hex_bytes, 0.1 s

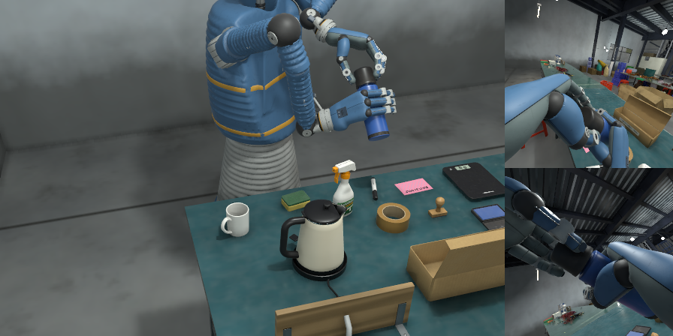R 482 941 1837, 93 10 35, 31 -70 -64, 0, tips 26 63 194, 37 95 197, 8 81 195, -21 87 190. L 395 858 1876, 19 71 -68, -97 23 -2, 63, tips 28 -29 198, 37 -117 200, 6 -118 200, -22 -111 194. Camera 1288, -1 56 83, 100 2 0

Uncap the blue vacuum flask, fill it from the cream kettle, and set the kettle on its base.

8008098027D67F5807FFF8008008008008008008008008008008008007F97FA7F67F07E8565B0C800800800800800800800800800800800800
